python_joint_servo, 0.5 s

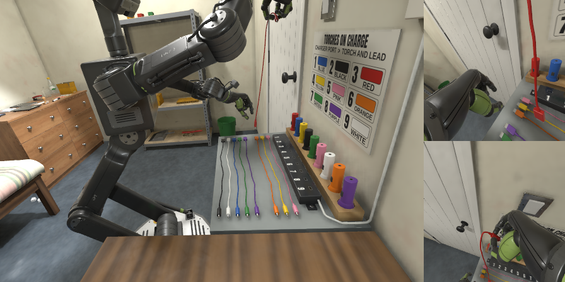R joints 107 21 -59 75 69 -91 76, 583 -50 1266, 13 49 -86, 96 -26 0, 1, tips 17 34 106, 19 56 108, 6 45 64, -10 43 57, -22 42 51. L joints 60 16 -75 113 8 -114 115, 498 33 908, 40 -14 -91, -73 -64 -22, 15, tips 15 -25 125, 15 -68 125, 6 -43 74, -10 -40 66, -22 -39 59. Torso joints 383. Base. Camera 210 -845 1241, 11 89 -44, 98 -17 -11
right.servo_j([1.875, 0.372, -1.038, 1.311, 1.211, -1.592, 1.328])
right.gripper.move(0.001)
right.move_thumb(0.017, 0.034, 0.106)
right.move_index(0.019, 0.056, 0.108)
right.move_middle(0.006, 0.045, 0.064)
right.move_ring(-0.010, 0.043, 0.057)
right.move_little(-0.022, 0.042, 0.051)
left.servo_j([1.044, 0.285, -1.313, 1.966, 0.139, -1.988, 2.006])
left.gripper.move(0.015)
left.move_thumb(0.015, -0.025, 0.125)
left.move_index(0.015, -0.068, 0.125)
left.move_middle(0.006, -0.043, 0.074)
left.move_ring(-0.010, -0.040, 0.066)
left.move_little(-0.022, -0.039, 0.059)
torso.move(0.383)
base.move(0.000, 0.000, 0.000)

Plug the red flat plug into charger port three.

right.servo_j([1.875, 0.373, -1.038, 1.313, 1.210, -1.592, 1.330])
right.gripper.move(0.000)
right.move_thumb(0.017, 0.037, 0.105)
right.move_index(0.020, 0.051, 0.105)
right.move_middle(0.006, 0.045, 0.063)
left.servo_j([0.947, 0.223, -1.278, 1.931, -0.006, -1.960, 2.299])
left.move_little(-0.021, -0.040, 0.059)
